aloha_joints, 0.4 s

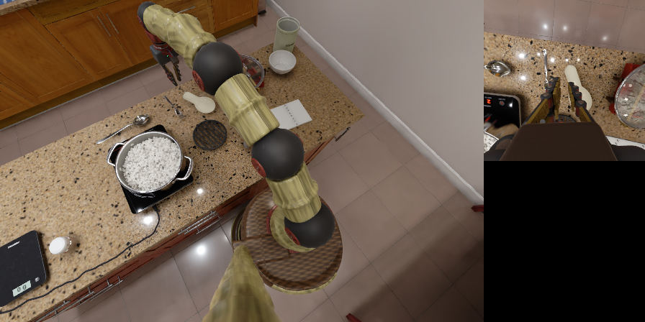R joints -28 49 14 45 0 68 -5, 751 385 158, 5 3 -100, 54 -84 0, 17. Torso joints 298. Base. Camera 36 188 852, 35 -6 -93, -15 -99 0
[-0.488, 0.848, 0.249, 0.793, 0.006, 1.182, -0.082, 0.13, 0.298, 0.000, 0.000, 0.000]

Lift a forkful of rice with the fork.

[-0.561, 1.012, 0.190, 0.664, -0.002, 1.260, 0.013, 0.13, 0.298, 0.000, 0.000, 0.000]
